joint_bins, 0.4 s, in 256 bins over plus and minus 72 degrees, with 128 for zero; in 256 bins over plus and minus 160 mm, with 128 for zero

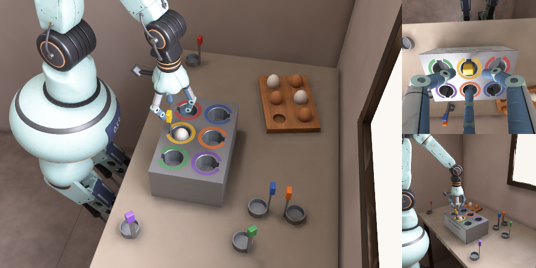R joints 22 -4 134 5 42 -78, 278 -113 217, 2 0 -100, 61 79 1, 51, tips 0 -36 146, 31 19 146, -24 14 146. Torso joints 279. Base. Camera 446 -960 1088, -7 66 -75, 99 10 -1

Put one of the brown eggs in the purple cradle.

107 137 113 122 134 164 122 128 129 128 125 126 128 128 128 128 128 128 128 128
